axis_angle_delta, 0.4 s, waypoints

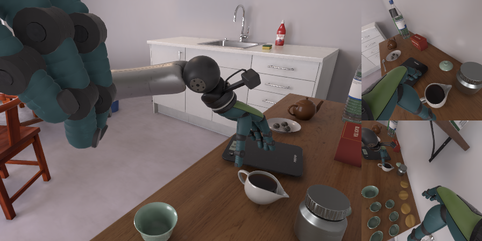R 595 0 361, 0 0 -100, 91 42 0, 96, tips 15 -12 123, 21 106 124, 4 106 125, -13 107 122, -28 104 102. L 745 416 113, 27 -22 -94, -55 -83 3, 96, tips 15 12 123, 21 -106 124, 4 -106 125, -13 -107 122, -28 -104 102. Camera 733 -75 408, -29 86 -42, 95 32 0

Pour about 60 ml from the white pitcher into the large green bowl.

right position: 0.0 0.0 0.0; rotation: 0.98 0.18 0.12 0.1
left position: 1.6 -1.3 0.6; rotation: 0.81 -0.58 -0.10 0.3; index: 0.0 0.0 0.0; middle: 0.0 0.0 0.0
